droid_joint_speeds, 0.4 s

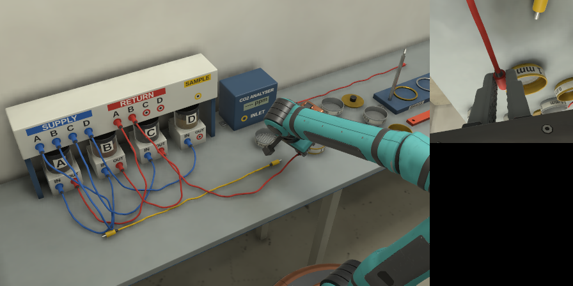R joints -17 -24 133 -32 72 97, 422 -6 74, 18 -47 -86, 94 35 0, 12. Camera -466 633 1056, 69 -27 -67, -36 -93 1

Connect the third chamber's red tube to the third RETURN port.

[-0.39, 0.03, -0.30, 0.04, 0.08, -0.42, 1.00]
